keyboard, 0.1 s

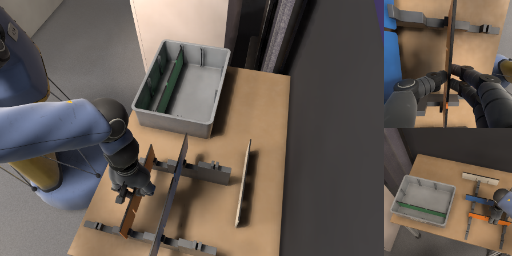R -187 798 299, -7 100 1, -97 -8 23, 0, tips 0 -11 176, 15 10 178, -15 10 177. Base. Camera 928, -1 83 55, 100 2 0

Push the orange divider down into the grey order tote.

> r8
